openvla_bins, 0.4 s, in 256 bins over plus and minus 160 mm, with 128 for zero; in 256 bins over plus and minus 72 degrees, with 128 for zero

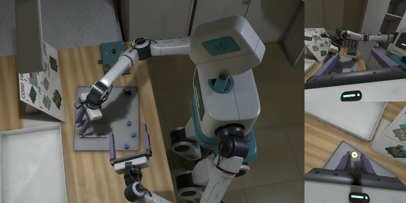R -321 110 1929, -41 60 69, -45 -79 42, 44. L -96 120 1716, -12 -81 57, 95 -27 -18, 128. Base. Camera 1814, 5 -49 -87

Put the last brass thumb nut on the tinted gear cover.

120 144 147 128 128 128 88 128 128 128 128 128 128 255 128 128 128
